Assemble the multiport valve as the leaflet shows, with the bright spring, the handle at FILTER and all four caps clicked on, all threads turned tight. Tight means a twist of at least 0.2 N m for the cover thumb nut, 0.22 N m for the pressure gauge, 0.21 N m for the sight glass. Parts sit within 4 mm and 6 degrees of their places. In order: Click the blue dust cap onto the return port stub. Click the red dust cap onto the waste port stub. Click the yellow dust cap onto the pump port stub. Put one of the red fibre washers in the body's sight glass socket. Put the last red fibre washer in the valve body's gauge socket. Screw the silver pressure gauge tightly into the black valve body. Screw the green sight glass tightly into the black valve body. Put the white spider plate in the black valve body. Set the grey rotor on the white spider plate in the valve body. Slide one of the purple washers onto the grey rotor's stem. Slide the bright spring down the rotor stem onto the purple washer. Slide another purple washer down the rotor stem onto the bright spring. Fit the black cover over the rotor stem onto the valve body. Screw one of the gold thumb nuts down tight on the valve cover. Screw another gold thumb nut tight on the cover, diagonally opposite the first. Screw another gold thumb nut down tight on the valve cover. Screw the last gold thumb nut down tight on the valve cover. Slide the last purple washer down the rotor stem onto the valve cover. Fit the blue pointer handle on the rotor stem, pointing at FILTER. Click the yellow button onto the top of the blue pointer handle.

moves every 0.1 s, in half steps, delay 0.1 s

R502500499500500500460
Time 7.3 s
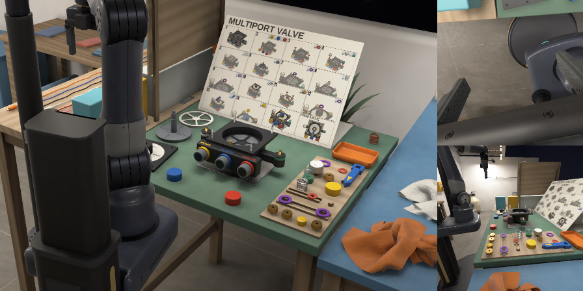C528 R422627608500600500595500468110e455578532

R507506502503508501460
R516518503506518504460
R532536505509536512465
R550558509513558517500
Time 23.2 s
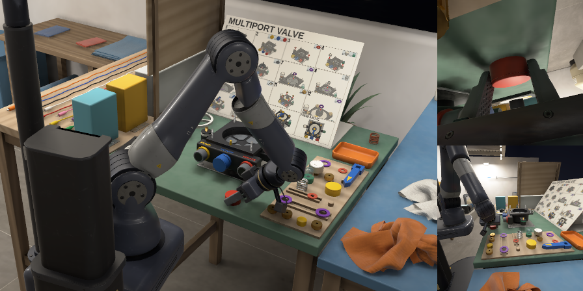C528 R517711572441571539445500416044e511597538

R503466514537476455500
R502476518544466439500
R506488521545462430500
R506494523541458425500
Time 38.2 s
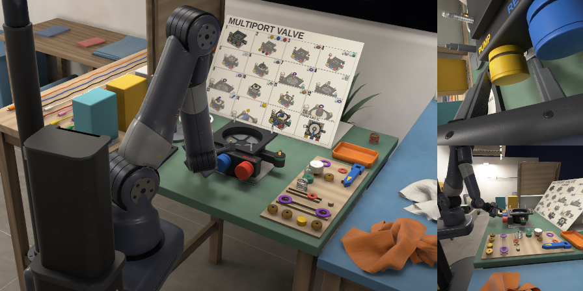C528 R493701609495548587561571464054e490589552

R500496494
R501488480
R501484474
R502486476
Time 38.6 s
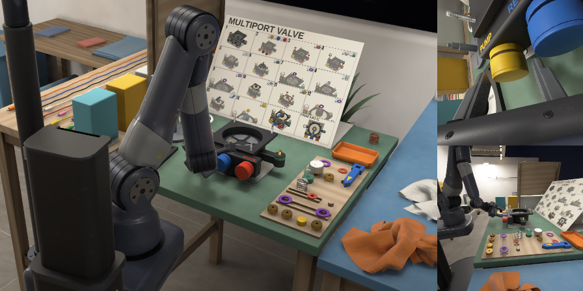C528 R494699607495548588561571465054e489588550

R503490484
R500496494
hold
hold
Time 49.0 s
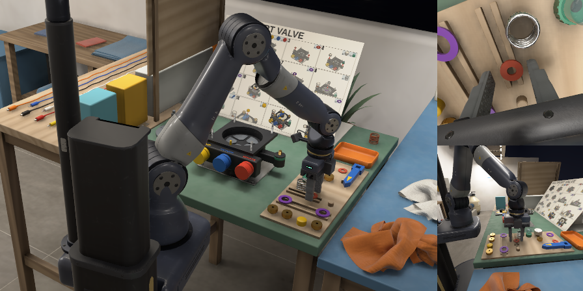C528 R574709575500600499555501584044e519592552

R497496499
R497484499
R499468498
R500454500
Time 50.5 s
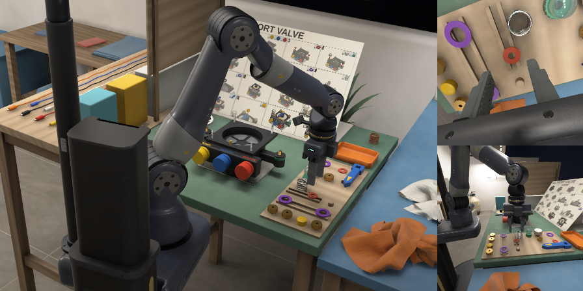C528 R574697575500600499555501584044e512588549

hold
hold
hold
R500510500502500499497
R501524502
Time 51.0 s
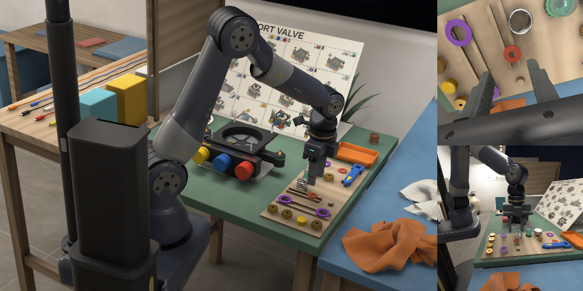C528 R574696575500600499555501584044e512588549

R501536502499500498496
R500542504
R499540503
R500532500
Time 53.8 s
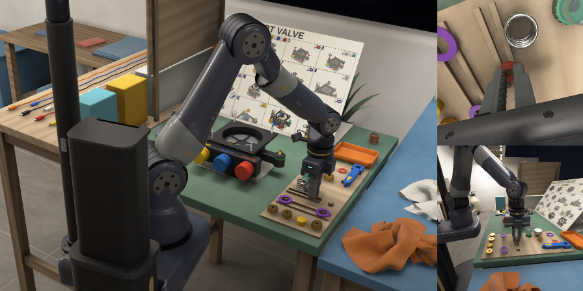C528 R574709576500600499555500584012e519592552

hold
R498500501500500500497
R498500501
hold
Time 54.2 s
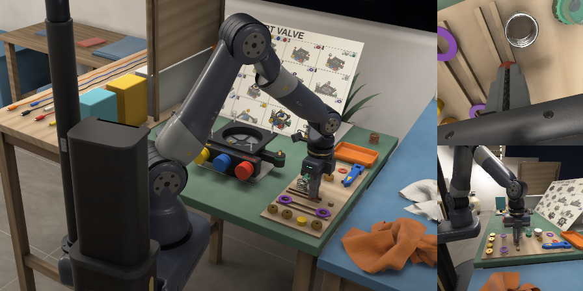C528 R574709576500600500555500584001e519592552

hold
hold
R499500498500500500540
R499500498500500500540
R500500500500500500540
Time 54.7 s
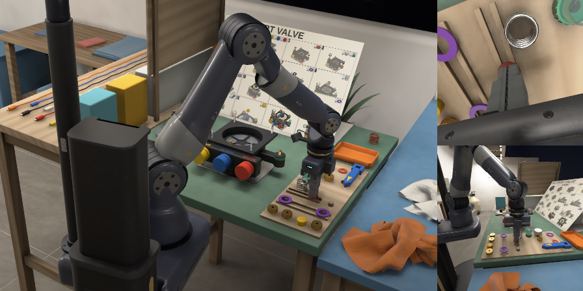C528 R574709576500600500555500584001e519592552

R500500500500500500540
R500500500500500500540
R500500500500500500540
hold
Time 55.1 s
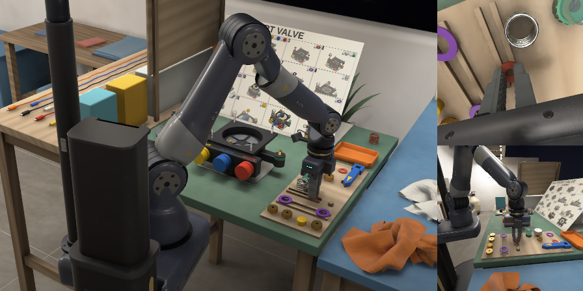C528 R574709576500600500555500584018e519592552

hold
hold
hold
R497492499
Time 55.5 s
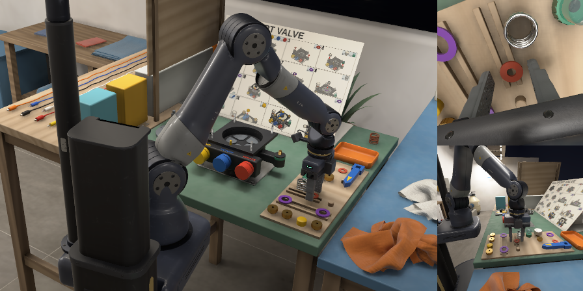C528 R574709576500600500555500584044e519593552

R497476499
R500458500
R500446500
R497450499
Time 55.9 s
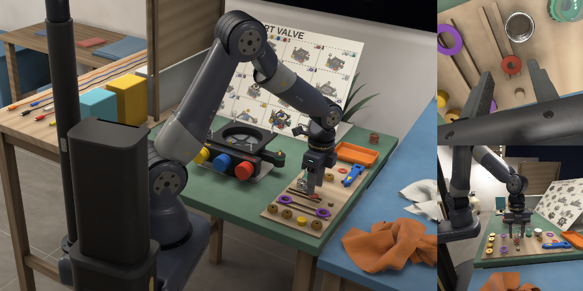C528 R574703576500600500555500584044e516591551

R497466499
R500480500
R500492500
hold
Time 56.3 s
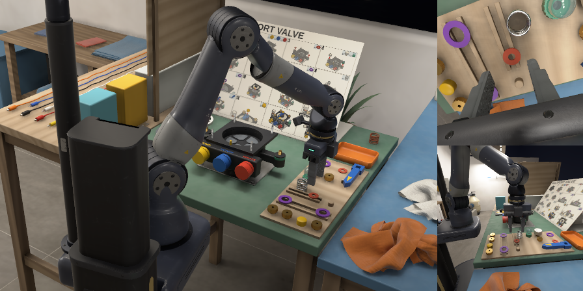C528 R574697576500600500555500584044e512588550

hold
R500512500500500500497
R502524499
R502536499500500500497
R502544499
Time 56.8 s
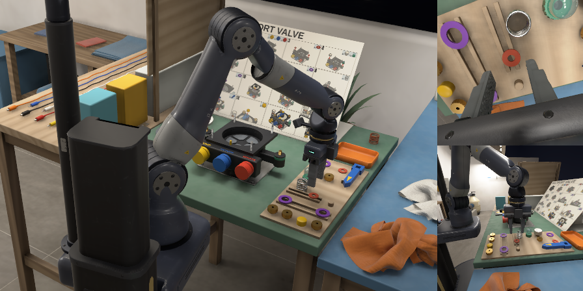C528 R574699576500600499555500584041e514589550

R502542499
R500532500
R498522501
R498514501
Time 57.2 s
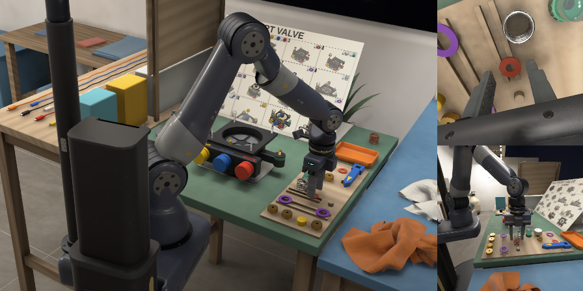C528 R575708576500600499555501584041e519592552

R499508498
hold
hold
R498498501502500499497
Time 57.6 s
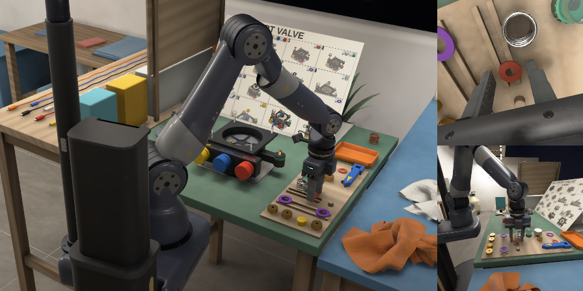C528 R575710576500600499555500584041e520593553

hold
R499498498500500500497
R500500500500500500497
R500500500
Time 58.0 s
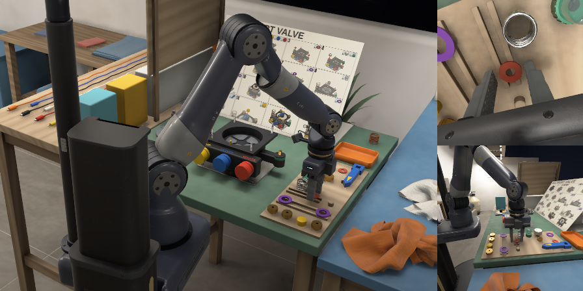C528 R575710576500600500555500584037e519593552

R498500501500500500497
hold
R499498498500500500497
R499498498
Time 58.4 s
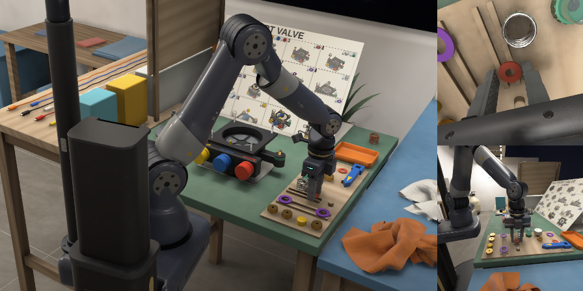C528 R575710576500600500555500584032e520593552

R500498500500500500497
hold
R500500500499500498497
hold
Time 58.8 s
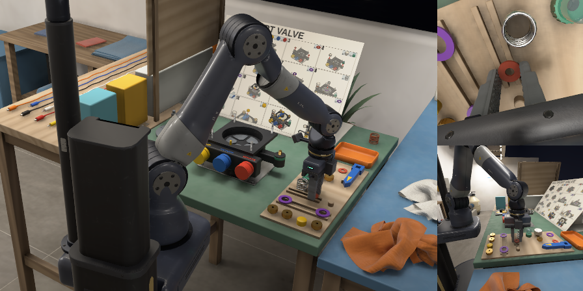C528 R575710576500600500555500584026e520593552

R497500499500500500497
R497500499500500500497
R499500498500500500497
R500500500500498500497
hold
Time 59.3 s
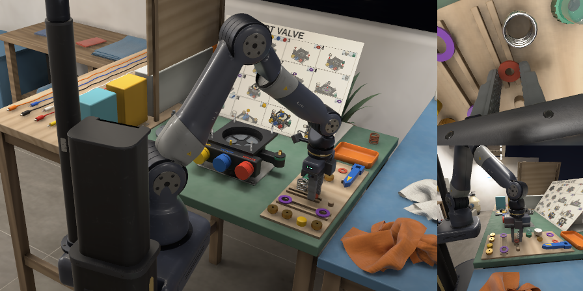C528 R575710576501600500555500584026e519593552

R498500501500500500497
R497498499
R499486498
R498470501
R491450510
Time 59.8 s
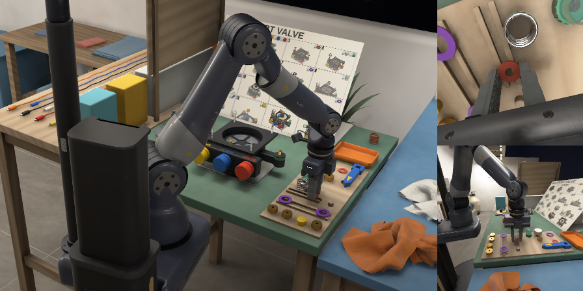C528 R575709576500600500554500584026e519592552

R480436522
R464436547
R448446573
R440460586
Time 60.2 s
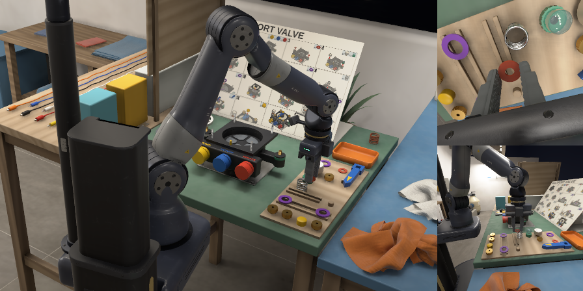C528 R570697581501600500554500584026e510588552

R443470587
R447476581
R455484568
R466492553
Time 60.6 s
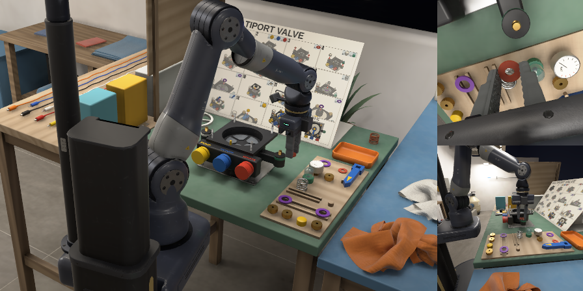C528 R559690600501600499554500584026e503586556

R478502534
R489512517
R495514504
R499510498
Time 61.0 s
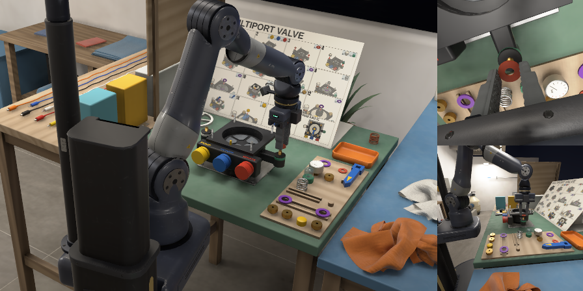C528 R553690608501600500554500584026e502586560

hold
hold
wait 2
R500502500
R500508500501498502500
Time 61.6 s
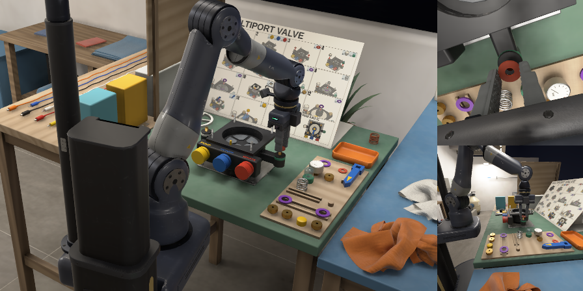C528 R553691608501600500554500584026e502587560

R500514500
R499516498500500500500
R499516498
R500514500
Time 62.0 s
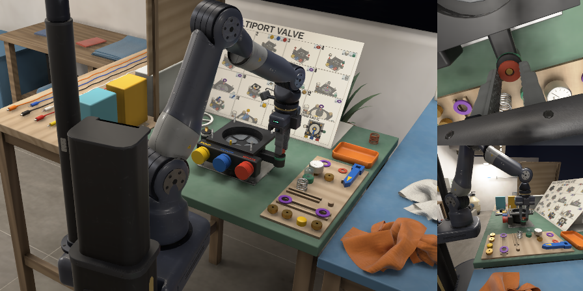C528 R553694608500600500554500584026e503587561

R500510500
hold
hold
R499500498500500500512
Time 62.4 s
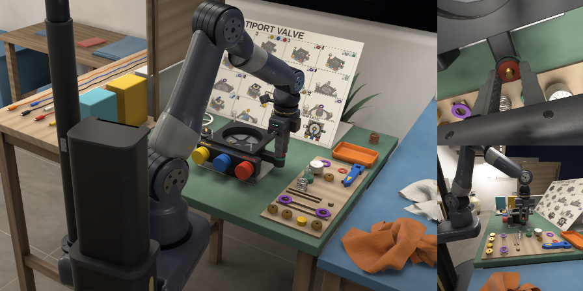C528 R554696608500600500554500584026e504588562

hold
hold
hold
R499496498
R499486498
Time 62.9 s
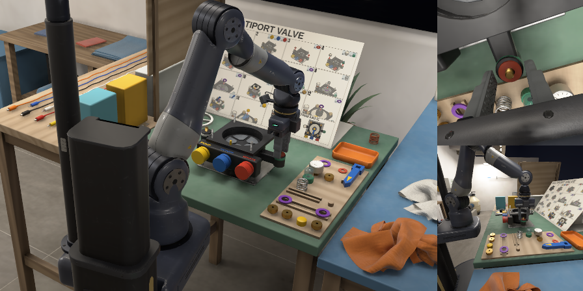C528 R553696608500600500554500584038e504588562

R500474500
R500462500
R500454500
R499464498
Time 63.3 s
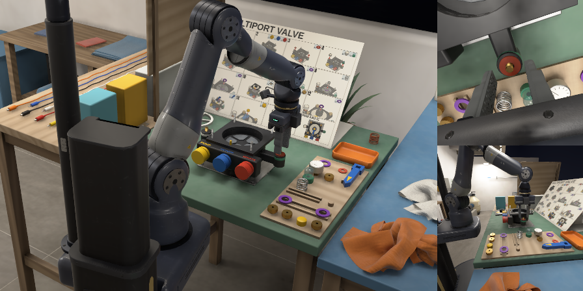C528 R553691608500600500554500584038e502587560

R499478498
R502490499
hold
hold
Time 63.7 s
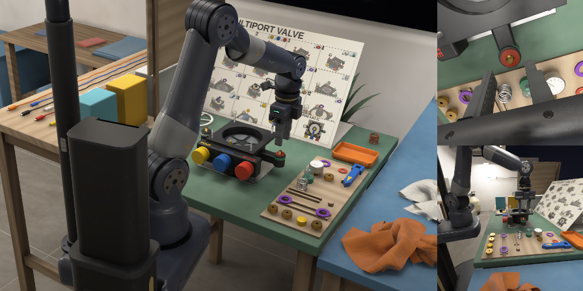C528 R554685608500600500554500584038e500586558

hold
R513504501500500500507
R536508504
R567518509
R594526512
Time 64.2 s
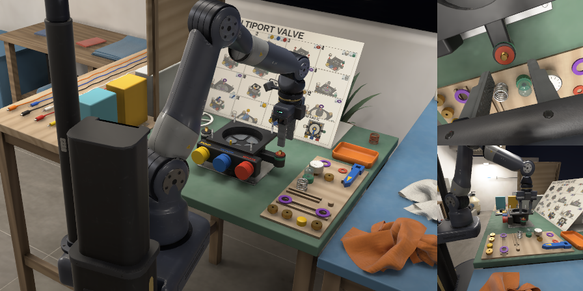C528 R557686608500600500554500584045e503587560

R610532515
R615532517
R613530516
R605528513
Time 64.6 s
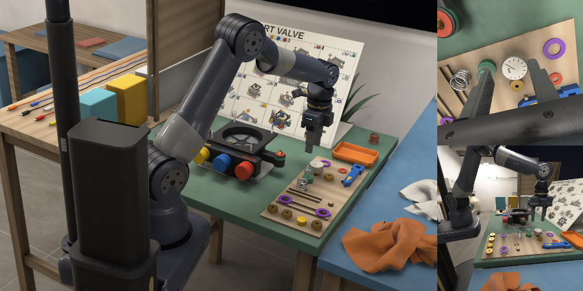C528 R580693612500600500554501584045e519598567

R589524510499502498500
R567518509
R545510507
R527506503
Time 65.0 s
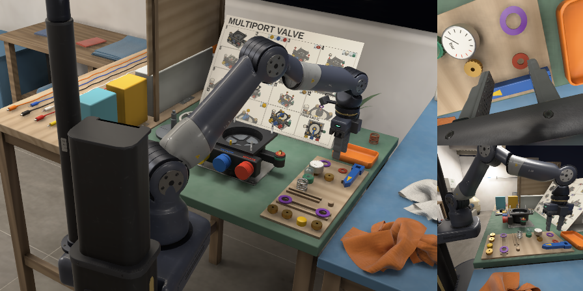C528 R600698614500600499555501584045e533612572

R511502500
R502500499
hold
hold
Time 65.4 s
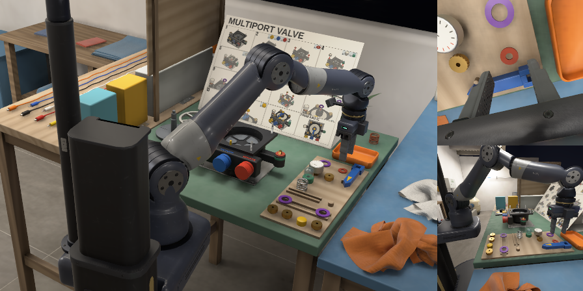C528 R603699615500600499555501584045e536616572

hold
hold
hold
R499496498
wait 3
R497510499500500500497
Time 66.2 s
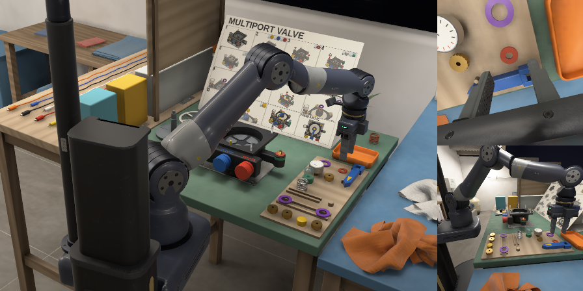C528 R603699615500600499555501584045e536615572

R497522499
R496536500
R496542500
R497538499
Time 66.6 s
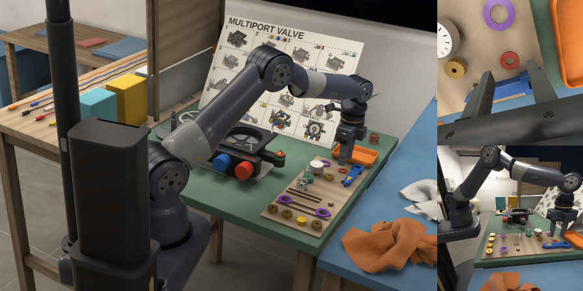C528 R603705615500600499555501584042e536617573

R499532498502500499500
R499522498502500499497
R499514498
hold
